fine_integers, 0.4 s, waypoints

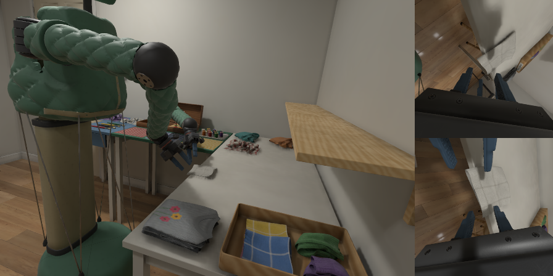R 543 64 812, 70 14 -70, 71 -5 70, 44. L 540 163 822, 39 -65 -65, 59 -37 72, 50. Base. Camera 931 -849 1213, -29 92 -25, 94 32 8
54322,6434,81229,18026,18132,8937,4353,54014,16339,82158,20756,9560,1189,4970,0,0,0

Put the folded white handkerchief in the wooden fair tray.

54771,6493,79249,18044,18310,8819,5053,54413,15502,79467,20749,9564,1175,5570,-1,-2,1
